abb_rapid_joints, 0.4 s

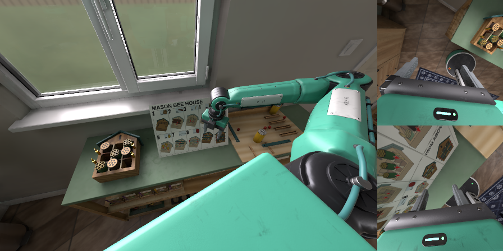R joints 96 74 -108 131 -97 80 -61, 415 -329 164, 0 1 -100, -88 -48 -1, 62. L joints -12 118 22 98 119 -94 17, 491 506 443, 0 0 -100, 0 -100 0, 110. Torso joints 651. Base. Head -28 48. Camera 123 -38 661, 59 -32 -74, -48 -88 0
T_ROB_R: MoveAbsJ [96.2,73.6,-107.6,131.3,-96.5,79.7,-60.9], vmax, fine, tool0;
T_ROB_R: g_MoveTo 61.6;
T_ROB_L: MoveAbsJ [-12.4,118.4,22.3,97.6,118.6,-93.6,17.3], vmax, fine, tool0;
T_ROB_L: g_MoveTo 110.0;
Set_torso [651.1];
Set_base [0.0,0.0,0.0];
Set_head [-28.5,47.8];

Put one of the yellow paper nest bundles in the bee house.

T_ROB_R: MoveAbsJ [96.2,90.1,-105.8,129.4,-96.2,82.4,-79.0], vmax, fine, tool0;
T_ROB_L: MoveAbsJ [-12.4,118.8,22.5,97.1,119.0,-94.0,17.1], vmax, fine, tool0;
Set_torso [645.9];
Set_base [0.0,0.2,0.0];
